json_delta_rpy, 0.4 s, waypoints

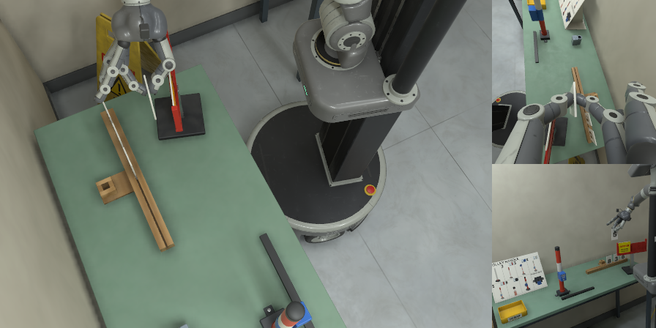R 560 125 389, 7 62 -78, 99 2 11, 0, tips 0 -11 175, 30 103 174, 0 9 177, -30 95 176. Base. Camera 483 737 1310, -10 -39 -92, -98 20 2

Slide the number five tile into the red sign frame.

{"arm": {"position": {"x": -47.9, "y": -137.4, "z": 24.9}, "rotation": {"roll": -0.2, "pitch": 0.5, "yaw": -5.3}, "thumb": {"thumb_x": 0.0, "thumb_y": 28.5, "thumb_z": -17.9}, "index": {"index_x": 0.0, "index_y": 5.1, "index_z": -3.5}, "middle": {"middle_x": 0.0, "middle_y": -45.0, "middle_z": -31.8}, "ring": {"ring_x": 0.0, "ring_y": 0.1, "ring_z": -0.1}}, "base": {"forward": 0.2, "left": 0.0, "turn_left": 0.0}}
